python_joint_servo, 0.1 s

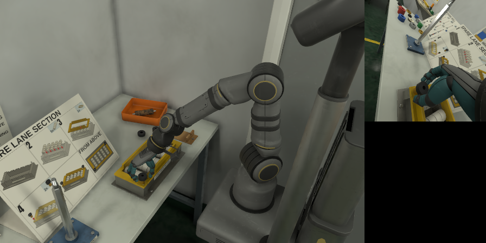R joints -45 0 -31 133 51 23 -74, 398 150 853, -1 -1 -100, 71 70 -2, 35, tips 13 15 105, 20 63 105, 6 63 105. Torso joints 448. Base. Camera -45 705 1582, 39 -72 -58, -87 -49 3
arm.servo_j([-0.779, -0.004, -0.534, 2.328, 0.882, 0.397, -1.291])
arm.gripper.move(0.035)
arm.move_thumb(0.013, 0.015, 0.105)
arm.move_index(0.020, 0.063, 0.105)
arm.move_middle(0.006, 0.063, 0.105)
torso.move(0.448)
base.move(0.000, 0.000, 0.000)

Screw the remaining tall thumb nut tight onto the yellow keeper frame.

arm.servo_j([-0.738, 0.187, -0.630, 2.138, 0.999, 0.868, -1.867])
arm.move_middle(0.005, 0.064, 0.105)
